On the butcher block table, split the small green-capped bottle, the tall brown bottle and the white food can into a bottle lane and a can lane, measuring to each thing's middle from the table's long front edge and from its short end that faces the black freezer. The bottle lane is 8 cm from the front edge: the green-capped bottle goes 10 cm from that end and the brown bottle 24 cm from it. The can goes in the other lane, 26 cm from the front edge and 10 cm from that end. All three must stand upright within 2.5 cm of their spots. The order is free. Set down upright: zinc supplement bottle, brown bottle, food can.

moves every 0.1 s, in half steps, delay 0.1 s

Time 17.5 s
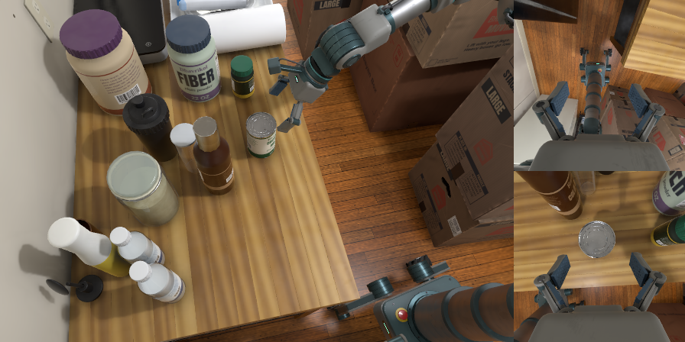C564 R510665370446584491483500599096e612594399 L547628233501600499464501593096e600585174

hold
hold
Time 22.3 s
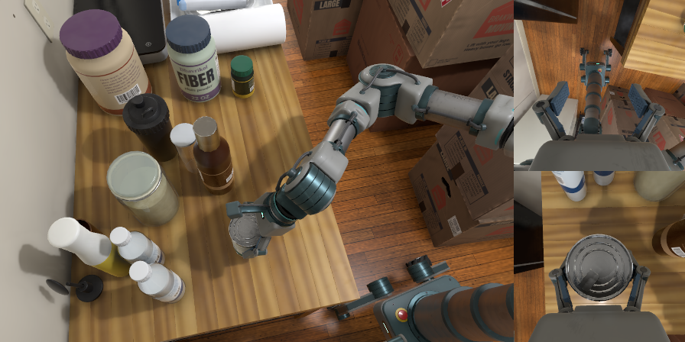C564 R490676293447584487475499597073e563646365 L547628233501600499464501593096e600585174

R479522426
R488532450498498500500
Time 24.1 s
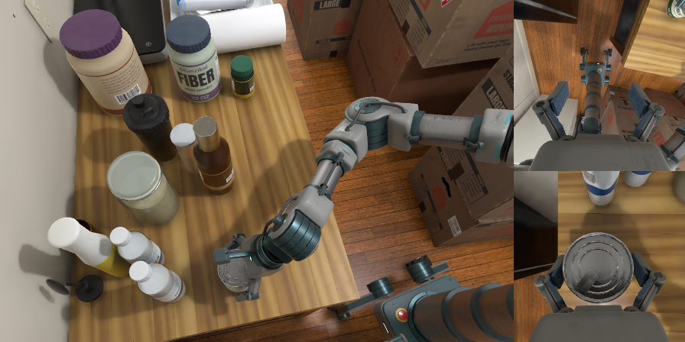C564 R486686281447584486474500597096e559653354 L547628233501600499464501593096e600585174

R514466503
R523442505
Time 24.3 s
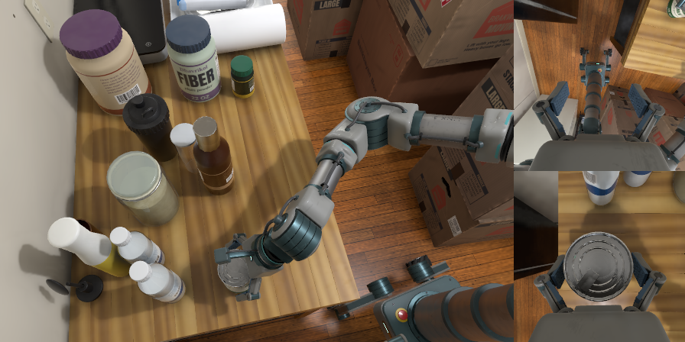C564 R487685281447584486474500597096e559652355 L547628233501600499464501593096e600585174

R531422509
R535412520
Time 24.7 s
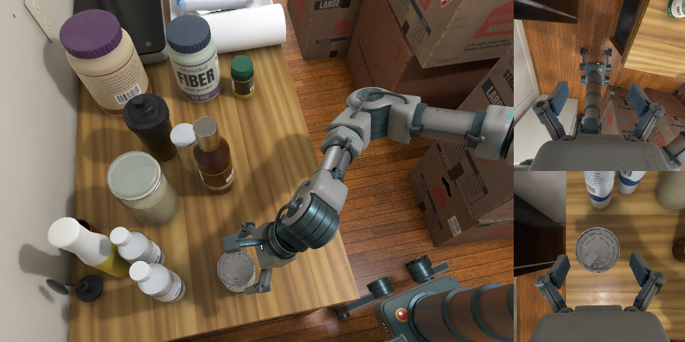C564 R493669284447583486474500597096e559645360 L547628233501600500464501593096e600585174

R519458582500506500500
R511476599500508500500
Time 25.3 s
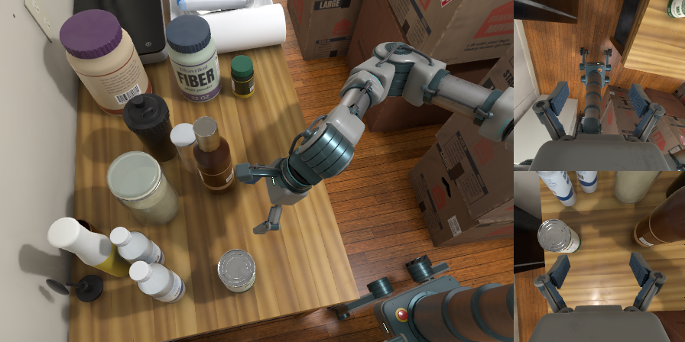C564 R496661315446584490482500598096e575633383 L547628233501600500464501593096e600585174

R506492604502508500500
R506492604500508500500
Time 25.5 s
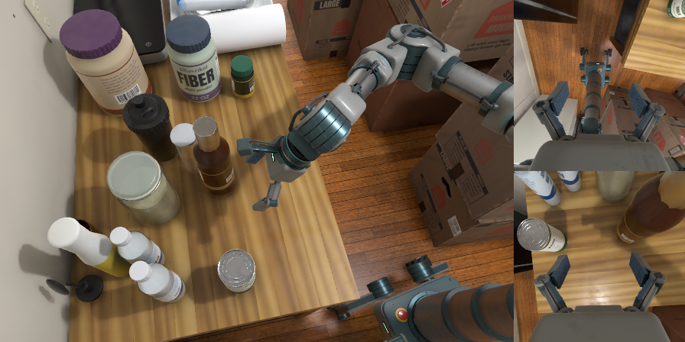C564 R496661326446584492485500599096e582628389 L547628233501600500464501593096e600585174

R506492604500510500500
R504490603500510500500
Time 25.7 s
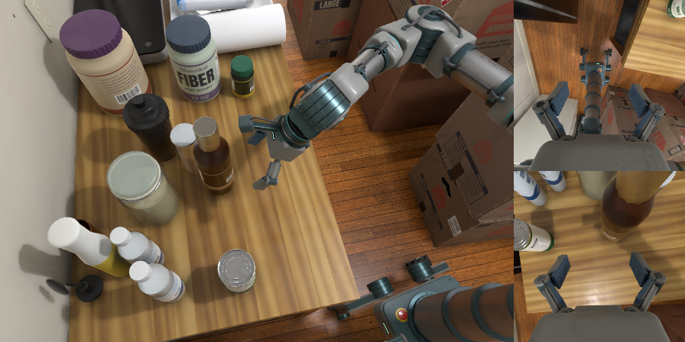C564 R496660338446584494488500599096e589620394 L547628233501600500464501593096e600585174

R504492603500508500500
R506492604500508500500
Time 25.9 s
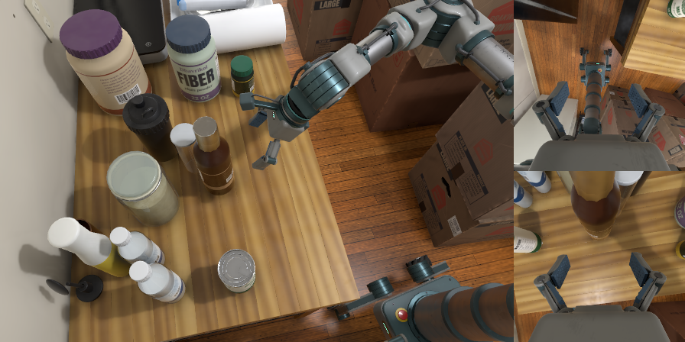C564 R496660349446584495492500600096e595613397 L547628233501600500464501593096e600585174

R506492604502508500500
R506492606502508500500e537470510
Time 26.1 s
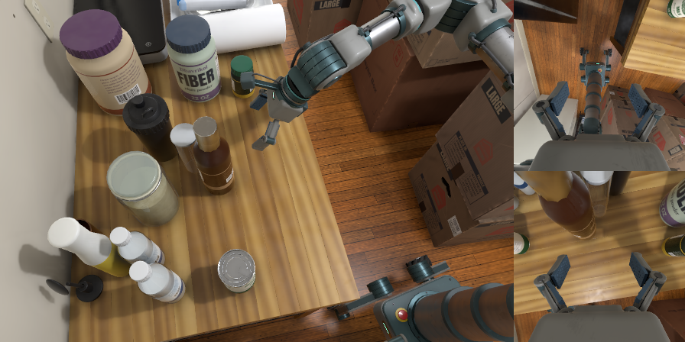C564 R497659361446584497495500600096e600607398 L547628233501600500464501593096e600585174

R506492606500508500500e529478506
R506492604500508500500
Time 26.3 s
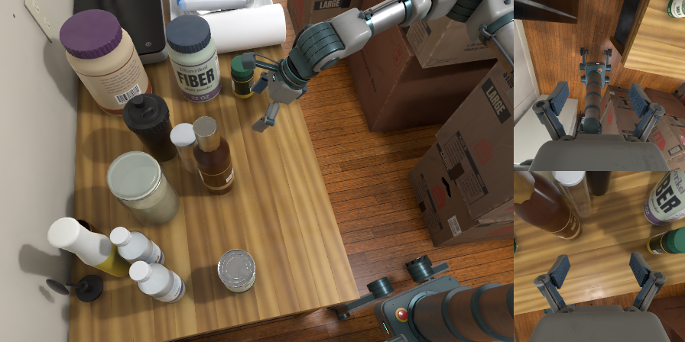C564 R497659373445584499498500600096e604604399 L547628233501600500464501593096e600585174

R506494604500508500500
R504492603500508500500
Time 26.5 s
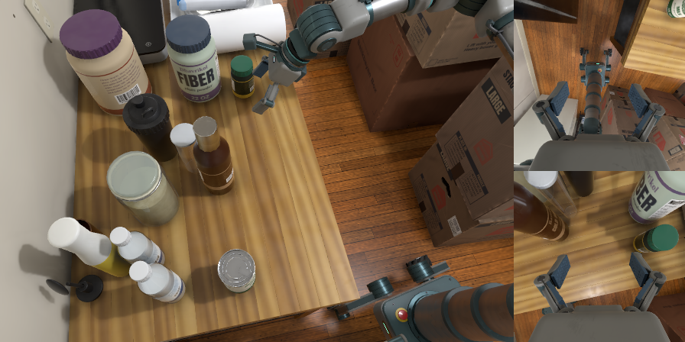C564 R497659384446584500500500600096e607602399 L547628233501600500464501593096e600585174

R504494603502510500500
R503504599502510500500
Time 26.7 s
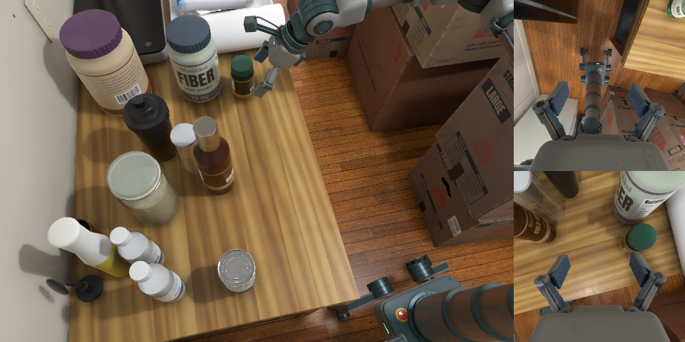C564 R497658396446584502503500600096e607601399 L547628233501600500464501593096e600585174

R501512590500508500500
R499524563
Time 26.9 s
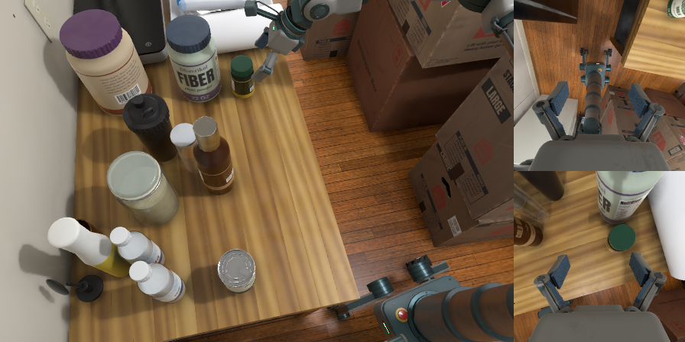C564 R498660407446584504507500600096e607603399 L547628233501600500464501593096e600585174

R496530536502504500500
R497524514
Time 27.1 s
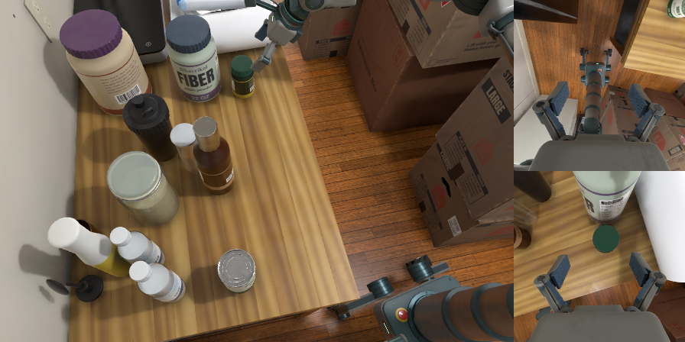C564 R497663413446584504508500600096e605605399 L547628233501600499464501593096e600585174

R498516502
hold
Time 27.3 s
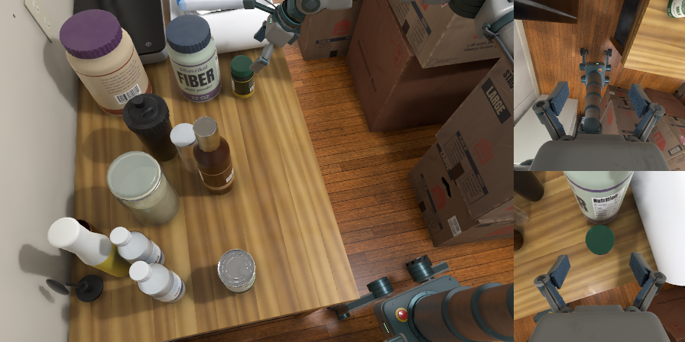C564 R496666415446584505509500600096e605605399 L547628233501600499464501593096e600585174

hold
hold
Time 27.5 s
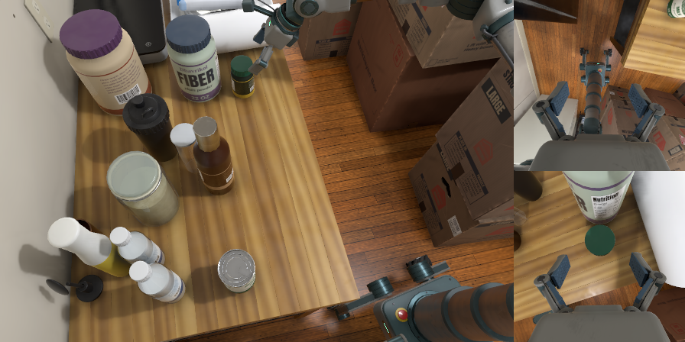C564 R496667414446584505509500600096e604605399 L547628233501600500464501593096e600585174

R504496499
R502498498
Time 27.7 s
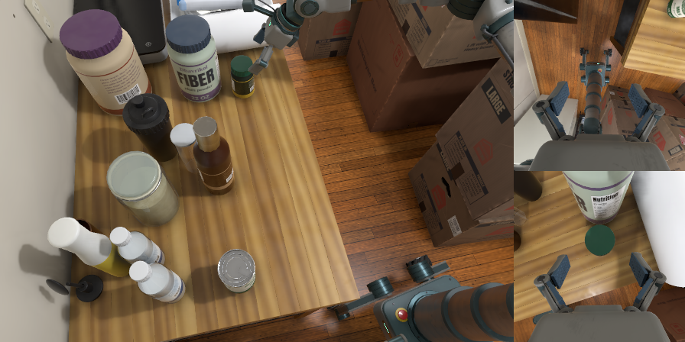C564 R496666415446584505509499600096e604605399 L547628233501600499464501593096e600585174

R498506500
R492518500
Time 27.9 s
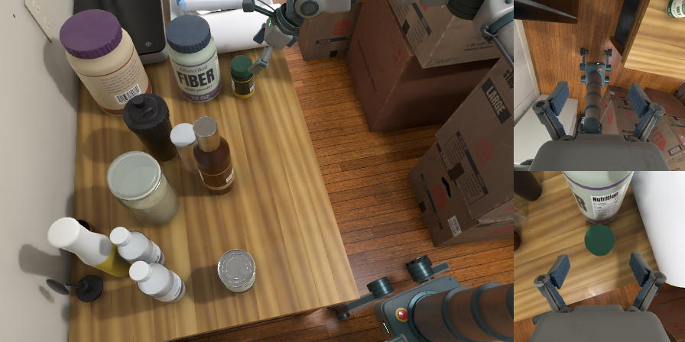C564 R496667415446584505509499600096e604606399 L547628233501600500464501593096e600585174

R483534502
R474546505500500502500
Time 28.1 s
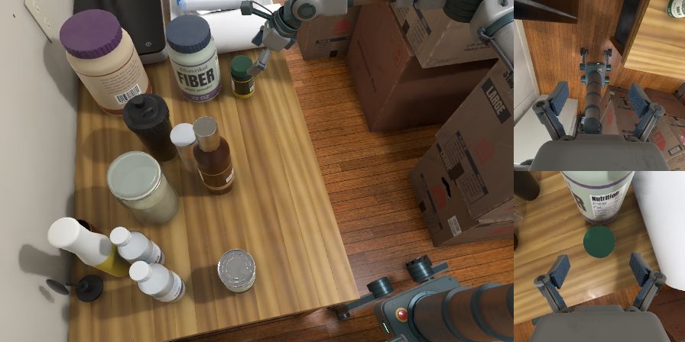C564 R494671415446584505509500600096e601609399 L547628233501600500464501593096e600585174

R468552505
R469552503
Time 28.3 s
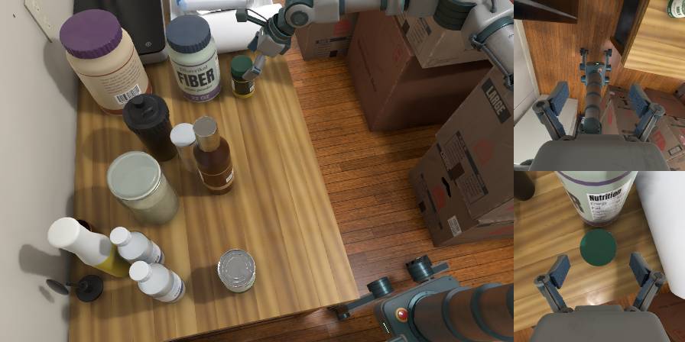C564 R490677416446584505509500600096e597613397 L547628233501600500464501593096e600585174

R475542501
R482528500
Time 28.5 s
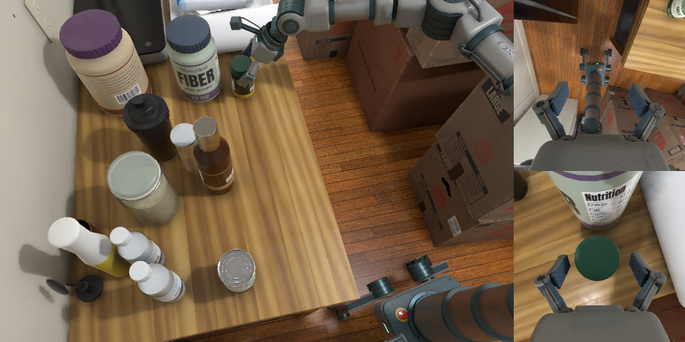C564 R486683416446584505509500600096e593618396 L547628233501600499464501593096e600585174

R490516500
R496508499
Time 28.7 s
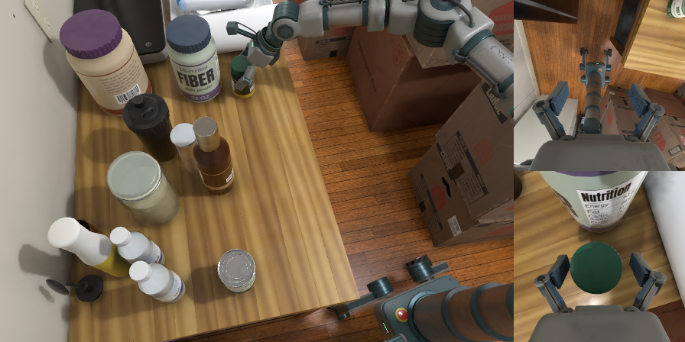C564 R485685416446584505509500600096e591620395 L547628233501600499464501593096e600585174

R500502498
hold
